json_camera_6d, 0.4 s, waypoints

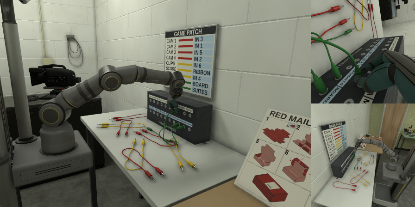R 114 41 1141, 45 81 38, -58 -6 81, 0, tips 17 36 102, 13 56 106, 6 38 53. Base. Camera 459, 1 -97 -24
{"arm": {"position": [0.114, 0.041, 1.141], "rotation": [-0.680, 0.585, -0.441, -0.580, -0.063, 0.812], "gripper": 0.000, "thumb": [0.017, 0.036, 0.102], "index": [0.013, 0.056, 0.106], "middle": [0.006, 0.038, 0.053]}, "base": [0.000, 0.000, 0.000]}

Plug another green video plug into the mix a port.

{"arm": {"position": [0.120, 0.040, 1.142], "rotation": [-0.683, 0.590, -0.430, -0.570, -0.062, 0.820], "gripper": 0.001, "thumb": [0.020, 0.070, 0.076], "index": [0.025, 0.006, 0.066], "middle": [0.006, 0.037, 0.053]}, "base": [0.000, 0.000, 0.000]}
